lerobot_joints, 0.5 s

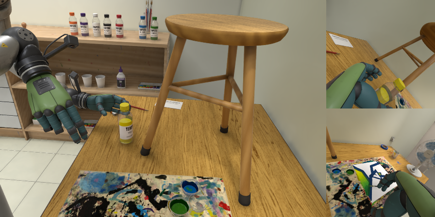R joints 64 11 -84 111 22 -115 123, 479 30 220, 22 14 -97, 80 -59 10, 48, tips 15 15 125, 24 78 125, 7 78 125, -10 40 66, -21 39 60. L joints -36 21 3 108 50 17 60, 403 324 109, 85 -53 -6, -53 -85 1, 80, tips 15 1 125, 21 -94 126, 4 -94 125, -12 -95 121, -28 -96 106. Camera 810 -314 526, -29 83 -48, 93 35 4
{"right_j1.pos": 64.2, "right_j2.pos": 11.3, "right_j3.pos": -84.5, "right_j4.pos": 111.1, "right_j5.pos": 22.3, "right_j6.pos": -115.1, "right_j7.pos": 123.2, "right_grip.pos": 50, "right_thumb_x.pos": 15.1, "right_thumb_y.pos": 15.3, "right_thumb_z.pos": 124.6, "right_index_x.pos": 23.5, "right_index_y.pos": 78.3, "right_index_z.pos": 125.4, "right_middle_x.pos": 6.6, "right_middle_y.pos": 77.9, "right_middle_z.pos": 125.4, "right_ring_x.pos": -10.0, "right_ring_y.pos": 40.4, "right_ring_z.pos": 66.5, "right_little_x.pos": -21.1, "right_little_y.pos": 39.3, "right_little_z.pos": 59.6, "left_j1.pos": -36.0, "left_j2.pos": 20.8, "left_j3.pos": 3.4, "left_j4.pos": 108.2, "left_j5.pos": 50.3, "left_j6.pos": 17.0, "left_j7.pos": 59.6, "left_grip.pos": 84, "left_thumb_x.pos": 15.1, "left_thumb_y.pos": 0.9, "left_thumb_z.pos": 124.8, "left_index_x.pos": 20.9, "left_index_y.pos": -94.2, "left_index_z.pos": 125.6, "left_middle_x.pos": 4.1, "left_middle_y.pos": -94.2, "left_middle_z.pos": 125.2, "left_ring_x.pos": -12.3, "left_ring_y.pos": -94.6, "left_ring_z.pos": 121.5, "left_little_x.pos": -27.9, "left_little_y.pos": -96.3, "left_little_z.pos": 106.2}

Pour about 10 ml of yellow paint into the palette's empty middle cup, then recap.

{"right_j1.pos": 64.2, "right_j2.pos": 11.3, "right_j3.pos": -84.4, "right_j4.pos": 111.1, "right_j5.pos": 22.3, "right_j6.pos": -115.2, "right_j7.pos": 123.1, "right_grip.pos": 50, "right_thumb_x.pos": 15.3, "right_thumb_y.pos": 15.1, "right_thumb_z.pos": 124.7, "right_index_x.pos": 23.3, "right_index_y.pos": 78.6, "right_index_z.pos": 125.3, "right_middle_x.pos": 6.8, "right_middle_y.pos": 78.2, "right_middle_z.pos": 125.6, "right_ring_x.pos": -10.1, "right_ring_y.pos": 40.4, "right_ring_z.pos": 66.8, "right_little_x.pos": -21.5, "right_little_y.pos": 39.3, "right_little_z.pos": 60.0, "left_j1.pos": -27.8, "left_j2.pos": 18.6, "left_j3.pos": -0.1, "left_j4.pos": 100.9, "left_j5.pos": 49.1, "left_j6.pos": 16.9, "left_j7.pos": 58.2, "left_grip.pos": 69, "left_thumb_x.pos": 15.2, "left_thumb_y.pos": -9.6, "left_thumb_z.pos": 124.9, "left_index_x.pos": 20.9, "left_index_y.pos": -87.5, "left_index_z.pos": 125.6, "left_middle_x.pos": 4.2, "left_middle_y.pos": -89.6, "left_middle_z.pos": 125.2, "left_ring_x.pos": -12.3, "left_ring_y.pos": -87.7, "left_ring_z.pos": 121.5, "left_little_x.pos": -27.1, "left_little_y.pos": -89.6, "left_little_z.pos": 109.2}
